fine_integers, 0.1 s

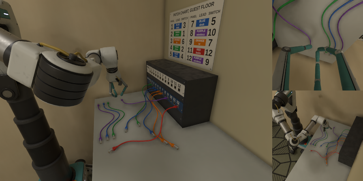R 457 82 912, 6 41 -91, -98 21 3, 15, tips 0 -29 199, 6 3 200, -6 3 200. Base. Camera 395 -685 1262, 22 89 -40, 96 -27 -6
45700,8242,91167,-17518,21893,4131,1546,0,-2914,19908,555,261,19985,-631,328,19955,0,0,0

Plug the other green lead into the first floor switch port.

42169,12745,90421,-19807,20247,4713,1502,0,-2958,19865,528,295,19985,-575,320,19930,0,-4,-1
